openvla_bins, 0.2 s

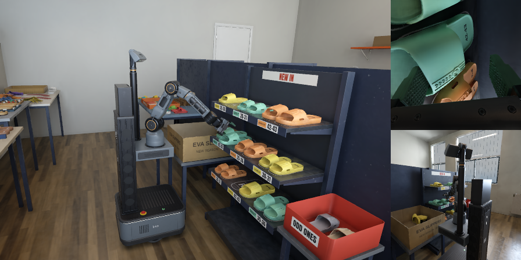R 246 5 1836, 74 48 46, 55 -84 -1, 94. Base. Camera 1375, 3 -96 -27

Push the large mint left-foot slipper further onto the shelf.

144 127 135 128 128 128 254 128 128 128
